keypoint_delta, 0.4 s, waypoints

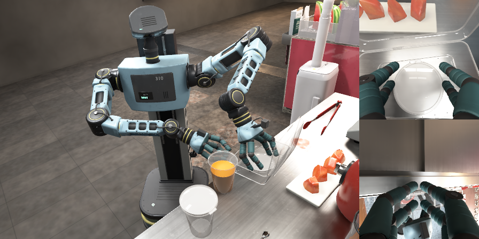R 103 617 743, 86 31 -41, 43 0 90, 2, tips 19 -9 131, 19 9 131, -19 10 131, -19 -9 131. L 216 581 656, 39 79 -47, -77 0 -64, 66, tips 19 41 131, 19 -41 131, -19 -52 131, -19 50 131. Camera 1510, -5 52 85, 99 10 0

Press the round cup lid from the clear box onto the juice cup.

R500500500502500503498500495t500500499i500500500m500500500r500500500 L500502500504500502497500497t500500500i500500500m500509501r500491501
